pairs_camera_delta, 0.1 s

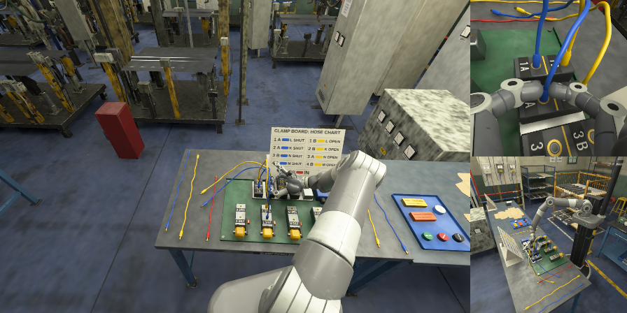R 194 151 1122, -83 11 55, 30 -73 61, 5, tips 0 -19 158, 30 125 157, 0 9 160, -30 125 157. Base. Head -13 45. Camera 995, 0 -70 -71

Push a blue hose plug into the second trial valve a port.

position x=-1 y=+3 z=+3 grip=-5 thumb thumb_x=+0 thumb_y=+15 thumb_z=-8 index index_x=+0 index_y=-7 index_z=+6 middle middle_x=+0 middle_y=-18 middle_z=-12 ring ring_x=+0 ring_y=-7 ring_z=+6
